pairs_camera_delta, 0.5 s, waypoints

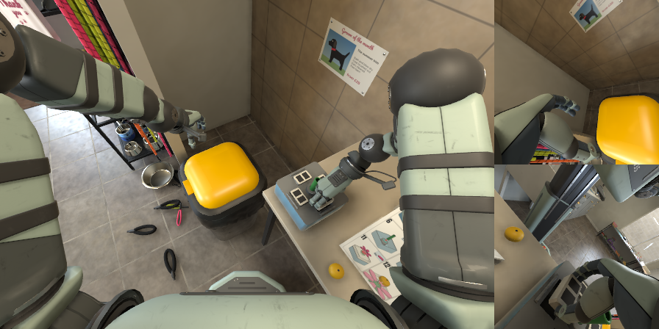R 228 103 627, -1 53 85, -87 41 -27, 50, tips 13 7 105, 20 70 105, 5 70 105, -8 37 47. L -151 -88 646, 0 53 85, -20 83 -52, 64, tips 13 -1 105, 20 -78 105, 5 -77 105, -8 -34 56. Base. Head 0 57. Camera 700, 0 -54 -84

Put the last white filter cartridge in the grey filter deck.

R: position x=+6 y=+5 z=+11 rotation rx=+0.0 ry=+0.5 rz=+0.8 grip=-15 thumb thumb_x=+1 thumb_y=+18 thumb_z=-2 index index_x=-1 index_y=-9 index_z=-1 middle middle_x=+0 middle_y=-9 middle_z=-2 ring ring_x=+0 ring_y=+0 ring_z=+0 | L: position x=+0 y=+0 z=+0 grip=-1 thumb thumb_x=+0 thumb_y=-1 thumb_z=+0 index index_x=+0 index_y=-1 index_z=+0 middle middle_x=+0 middle_y=+0 middle_z=+0 ring ring_x=+0 ring_y=+0 ring_z=+0 | base forward=+0 left=+0 turn_left=+0.0 | head pan=-0.1 tilt=+0.0
